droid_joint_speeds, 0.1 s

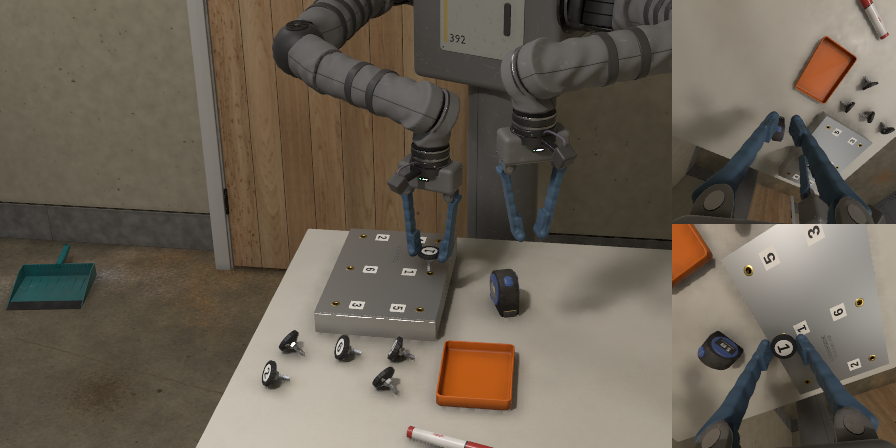R joints 83 -1 -94 80 -130 103 -137, 486 117 888, 2 0 -100, 12 -99 1, 38. L joints 105 55 -105 97 -115 105 -127, 541 329 1006, 0 0 -100, 70 -71 0, 18. Camera 1888 979 1776, -71 -54 -45, -58 81 -5

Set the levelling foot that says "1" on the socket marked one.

[-0.04, 0.00, -0.02, -0.01, -0.02, -0.03, 0.01, 0.77, 0.00, 0.00, 0.00, 0.00, 0.00, 0.00, 0.00, 0.86]
